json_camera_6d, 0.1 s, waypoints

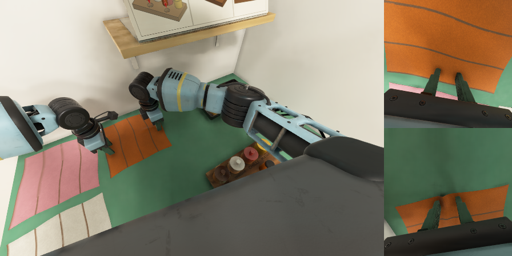R -159 -14 587, -1 58 81, 53 69 -49, 33. L -334 81 519, 0 58 82, 53 69 -49, 33. Base. Head -19 54. Camera 482, 0 -58 -81
{"right": {"position": [-0.159, -0.014, 0.587], "rotation": [0.849, -0.426, 0.313, 0.528, 0.690, -0.494], "gripper": 0.033}, "left": {"position": [-0.334, 0.081, 0.519], "rotation": [0.849, -0.431, 0.305, 0.528, 0.692, -0.492], "gripper": 0.033}, "base": [0.000, 0.000, 0.000], "head": [-0.330, 0.948]}

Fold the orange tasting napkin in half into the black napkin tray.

{"right": {"position": [-0.159, -0.013, 0.590], "rotation": [0.850, -0.423, 0.314, 0.527, 0.695, -0.489], "gripper": 0.033}, "left": {"position": [-0.335, 0.081, 0.522], "rotation": [0.848, -0.435, 0.302, 0.530, 0.696, -0.485], "gripper": 0.033}, "base": [0.000, 0.000, 0.000], "head": [-0.330, 0.945]}
